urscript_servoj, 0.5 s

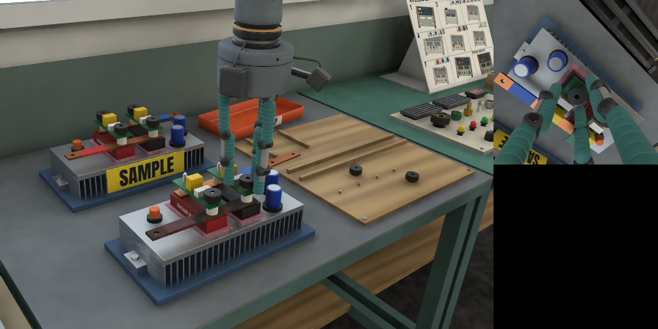R joints 33 25 33 110 -11 44 -65, 377 -385 126, 0 1 -100, 9 100 1, 41. Torso joints 804. Camera 829 139 494, -58 -68 -45, -78 63 6
servoj([0.5762, 0.4446, 0.5695, 1.9165, -0.1911, 0.7682, -1.1349])
rq_move(174)
set_torso([0.804])

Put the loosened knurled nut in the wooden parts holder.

servoj([0.5782, 0.4444, 0.5707, 1.9149, -0.1902, 0.7692, -1.1379])
rq_move(225)
